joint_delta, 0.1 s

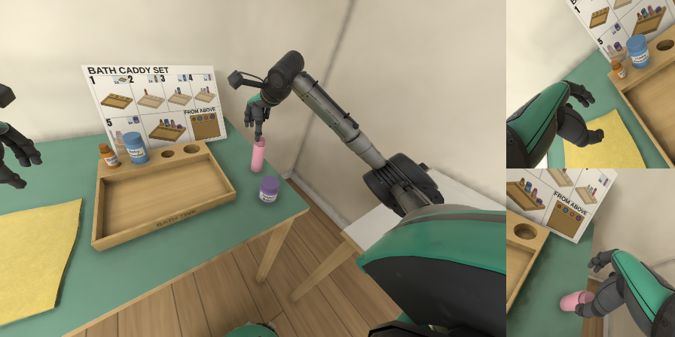R joints 65 57 -32 107 50 -92 42, 580 -317 161, 1 1 -100, 97 -23 1, 72, tips 15 3 124, 24 90 126, 6 90 125, -10 40 66, -22 39 59. L joints 123 55 -103 106 72 -67 56, 592 194 160, 1 0 -100, -100 0 -1, 52, tips 15 -13 125, 24 -80 126, 7 -80 126, -10 -40 66, -21 -40 59. Torso joints 175. Base. Head -31 31. Camera 171 -46 426, 61 -44 -66, -50 -86 11

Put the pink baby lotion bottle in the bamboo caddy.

R467550528526522506508501t500500500i500500500m500500500r500501500l500500500 L499499499499499501500501t500500500i500500500m500500500r500500500l500500500 B500500500
